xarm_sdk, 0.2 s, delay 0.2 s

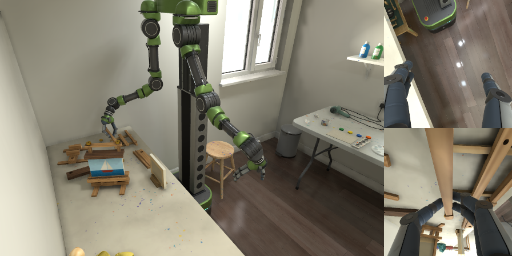R 447 -218 89, 4 40 -91, -99 -9 -8, 10, tips 0 -15 144, 12 13 147, -12 13 146. L 34 736 173, -1 -31 -95, -88 46 -13, 126, tips 0 75 145, 12 -74 147, -12 -74 147. Base. Camera 810 1339 955, -50 -72 -47, -83 56 1
right.set_servo_cartesian([447.2, -218.2, 88.5, -174.7, 23.4, -82.5])
right.set_gripper_position(70)
right.move_thumb(0.0, -14.7, 144.4)
right.move_index(11.5, 12.9, 146.5)
right.move_middle(-11.5, 12.7, 146.4)
left.set_servo_cartesian([34.0, 736.0, 172.5, -172.0, -16.0, -119.7])
left.set_gripper_position(850)
left.move_thumb(0.0, 75.2, 145.4)
left.move_index(11.5, -74.1, 146.5)
left.move_middle(-11.5, -74.1, 146.5)
base.move(0.0, 0.0, 0.0)

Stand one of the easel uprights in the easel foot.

right.set_servo_cartesian([515.8, -242.4, 107.0, -167.3, -0.3, -64.7])
right.set_gripper_position(0)
right.move_thumb(0.0, 0.3, 137.6)
right.move_index(11.5, 0.8, 141.3)
right.move_middle(-11.5, 0.7, 141.3)
left.set_servo_cartesian([35.0, 735.6, 172.7, -172.1, -16.0, -119.7])
